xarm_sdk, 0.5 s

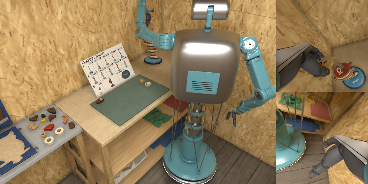R 100 -281 638, -28 3 -96, 91 34 -25, 96, tips 15 -12 123, 21 106 124, 4 106 125. L 610 460 1211, 0 -7 -100, -100 1 0, 39, tips 15 -18 124, 21 -72 125, 4 -73 125. Base. Camera -1300 96 1950, 77 20 -61, 21 -98 -5
right.set_servo_cartesian([99.7, -281.0, 637.6, -165.5, -7.3, 108.9])
right.set_gripper_position(850)
right.move_thumb(15.1, -12.0, 123.1)
right.move_index(21.2, 105.6, 124.2)
right.move_middle(4.1, 106.2, 125.3)
left.set_servo_cartesian([609.9, 460.2, 1211.2, -179.9, -3.9, -90.8])
left.set_gripper_position(345)
left.move_thumb(14.8, -18.2, 124.4)
left.move_index(21.1, -71.7, 125.4)
left.move_middle(3.9, -72.6, 125.2)
base.move(0.0, 0.0, 0.0)

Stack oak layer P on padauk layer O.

right.set_servo_cartesian([99.6, -281.0, 637.6, -165.5, -7.3, 108.9])
right.move_thumb(15.0, -11.9, 123.1)
left.set_servo_cartesian([596.8, 433.2, 1205.3, -179.8, -3.9, -90.0])
left.set_gripper_position(215)
left.move_thumb(15.3, -25.1, 123.4)
left.move_index(20.9, -66.0, 124.4)
left.move_middle(4.0, -70.8, 124.2)
base.move(0.0, 0.1, 0.0)
